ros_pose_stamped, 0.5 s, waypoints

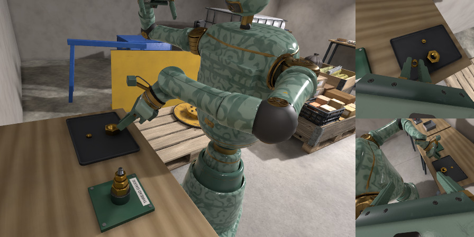R 301 -240 389, 13 77 -62, 98 -20 -4, 110. L 543 6 96, 55 -38 -75, -58 -81 -2, 18. Camera 763 568 476, -53 -69 -50, -83 54 13
right_pose: {position: {x: 0.3013, y: -0.2402, z: 0.3886}, orientation: {x: -0.703, y: -0.562, z: -0.325, w: 0.290}}
right_gripper: {position: 0.1100}
left_pose: {position: {x: 0.5434, y: 0.0060, z: 0.0959}, orientation: {x: 0.888, y: -0.290, z: 0.342, w: 0.100}}
left_gripper: {position: 0.0182}

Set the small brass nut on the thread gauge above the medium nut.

right_pose: {position: {x: 0.3012, y: -0.2395, z: 0.3887}, orientation: {x: -0.704, y: -0.562, z: -0.325, w: 0.290}}
left_pose: {position: {x: 0.5783, y: 0.1622, z: 0.1406}, orientation: {x: 0.909, y: -0.213, z: 0.350, w: 0.073}}
left_gripper: {position: 0.0002}
